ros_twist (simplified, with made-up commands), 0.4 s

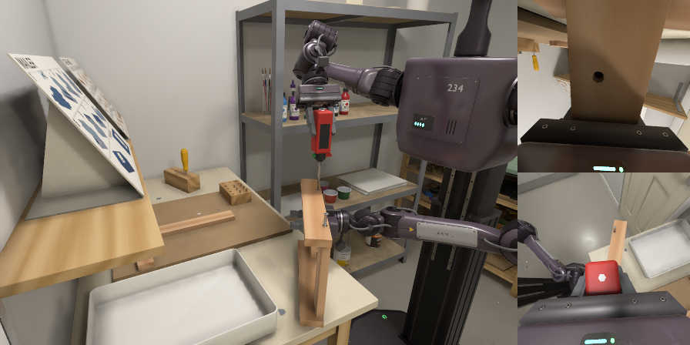R 417 -112 403, 16 53 -83, 96 -30 0, 42. L 461 -160 129, 85 -52 0, 52 85 1, 59. Base. Camera 890 482 574, -41 -84 -36, -90 44 -1

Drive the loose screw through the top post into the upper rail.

right_twist: {linear: {x: -0.001, y: 0.001, z: -0.003}, angular: {x: 0.00, y: 0.00, z: 0.00}}
right_gripper: {position: 0.032}
left_twist: {linear: {x: 0.000, y: -0.002, z: 0.000}, angular: {x: 0.00, y: 0.00, z: 0.01}}
left_gripper: {position: 0.049}
cmd_vel: {linear: {x: 0.000, y: 0.000}, angular: {z: 0.000}}
